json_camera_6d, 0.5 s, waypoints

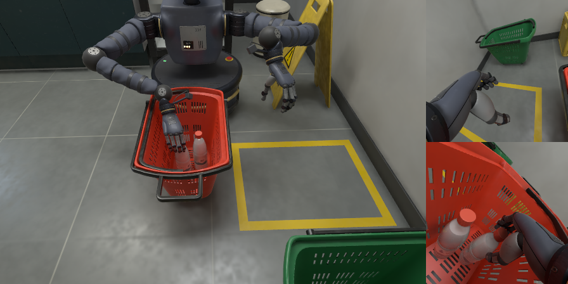R -140 11 1048, 8 80 60, 33 55 -77, 60, tips 15 8 125, 22 84 126, 4 84 126, -12 79 122, -28 82 110. L 218 -140 882, -14 80 58, -63 -53 57, 78, tips 15 0 124, 21 -93 125, 4 -93 125, -12 -94 122, -28 -95 107. Camera 1004, -2 -68 -73
{"right": {"position": [-0.140, 0.011, 1.048], "rotation": [0.942, -0.254, 0.218, 0.326, 0.550, -0.769], "gripper": 0.060, "thumb": [0.015, 0.008, 0.125], "index": [0.022, 0.084, 0.126], "middle": [0.004, 0.084, 0.126], "ring": [-0.012, 0.079, 0.122], "little": [-0.028, 0.082, 0.110]}, "left": {"position": [0.218, -0.140, 0.882], "rotation": [-0.764, 0.282, -0.581, -0.629, -0.526, 0.573], "gripper": 0.078, "thumb": [0.015, 0.000, 0.124], "index": [0.021, -0.093, 0.125], "middle": [0.004, -0.093, 0.125], "ring": [-0.012, -0.094, 0.122], "little": [-0.028, -0.095, 0.107]}}

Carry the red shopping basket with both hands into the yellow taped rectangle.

{"right": {"position": [-0.155, -0.091, 0.946], "rotation": [0.924, -0.285, 0.253, 0.371, 0.516, -0.772], "gripper": 0.079, "thumb": [0.015, 0.000, 0.125], "index": [0.021, 0.093, 0.126], "middle": [0.004, 0.094, 0.125], "ring": [-0.012, 0.094, 0.122], "little": [-0.027, 0.095, 0.107]}, "left": {"position": [0.218, -0.140, 0.881], "rotation": [-0.764, 0.281, -0.581, -0.629, -0.526, 0.573], "gripper": 0.078, "thumb": [0.015, -0.001, 0.124], "index": [0.021, -0.094, 0.125], "middle": [0.004, -0.093, 0.125], "ring": [-0.012, -0.095, 0.122], "little": [-0.028, -0.095, 0.107]}}
